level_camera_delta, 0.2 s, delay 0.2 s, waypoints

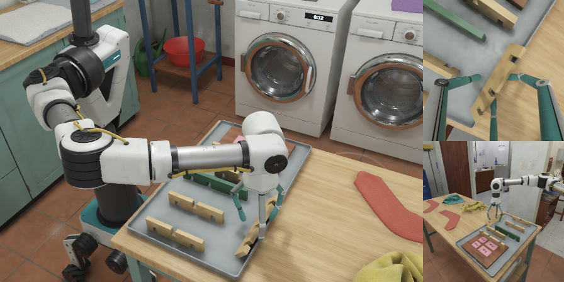R 88 826 692, 0 100 0, 87 0 -49, 68, tips 0 -40 200, 35 21 199, -35 21 199. Base. Camera 857, -2 62 78, 100 4 0

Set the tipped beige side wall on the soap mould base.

R494498504500500500501t500500500i500500500m500500500 B500500500
